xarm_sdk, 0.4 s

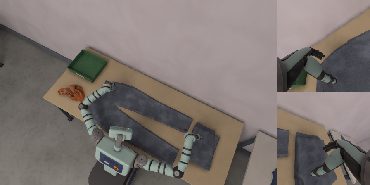R 529 -545 1021, 1 1 -100, 65 -76 0, 72, tips 13 -3 105, 18 81 106, 3 83 105. L 636 370 951, 2 -7 -100, -94 -34 0, 72, tips 13 3 105, 18 -81 106, 4 -82 105. Base. Camera -69 -274 2741, 39 20 -90, 48 -88 2
right.set_servo_cartesian([528.9, -545.2, 1020.7, -179.8, -1.0, 40.3])
right.set_gripper_position(764)
right.move_thumb(12.8, -3.2, 104.6)
right.move_index(17.7, 81.0, 105.5)
right.move_middle(3.5, 82.6, 105.2)
left.set_servo_cartesian([635.9, 369.5, 951.1, 179.8, -4.4, -70.0])
left.set_gripper_position(763)
left.move_thumb(12.9, 3.1, 104.6)
left.move_index(17.7, -81.4, 105.6)
left.move_middle(3.5, -82.4, 105.2)
base.move(0.0, 0.0, 0.0)

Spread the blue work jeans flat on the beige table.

right.set_servo_cartesian([603.2, -499.1, 999.6, -179.9, -3.4, 44.7])
right.set_gripper_position(638)
right.move_thumb(12.8, 3.0, 104.8)
right.move_index(17.7, 77.6, 105.9)
right.move_middle(3.5, 80.0, 105.2)
left.set_servo_cartesian([665.6, 382.8, 942.8, 179.8, -3.6, -68.8])
left.set_gripper_position(589)
left.move_thumb(12.4, -5.6, 105.5)
left.move_index(17.7, -76.8, 106.4)
left.move_middle(3.5, -77.7, 105.2)
